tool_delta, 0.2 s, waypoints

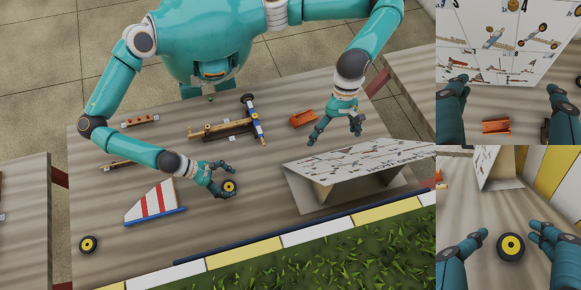R 42 868 228, 84 52 -14, -7 -15 -99, 69, tips 0 -43 146, 12 43 147, -12 42 147. L 354 709 331, 11 91 -41, -96 0 -26, 126, tips 0 75 145, 12 -74 147, -12 -74 147. Base. Camera 1715, 0 92 39, 100 0 0

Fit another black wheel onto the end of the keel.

R497501501t500500500i500500500m500500500 L500500500 B500500500
